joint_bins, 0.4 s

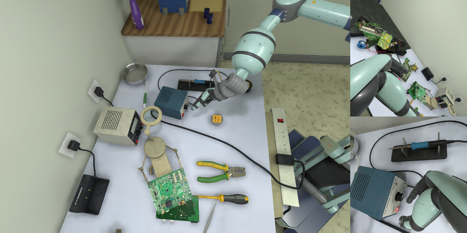R joints 53 89 -77 109 -136 65 21, 467 -596 93, 80 -18 -57, -56 -54 -63, 18, tips 15 24 124, 15 70 125, 6 44 75, -10 41 66. L joints 48 36 -27 120 64 -66 98, 544 55 363, 1 -96 -29, -96 -9 28, 96, tips 15 12 123, 21 -106 124, 4 -106 125, -13 -107 122. Torso joints 356. Camera 717 -281 734, -20 -44 -87, -81 58 -10

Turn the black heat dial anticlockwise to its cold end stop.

119 130 123 129 126 113 171 47 128 128 128 128 128 128 128 128 128 128 128 128 128 128 128 128 128 128 128 255 128 128 128 128 128 128 128 128 128 128 128 128 128
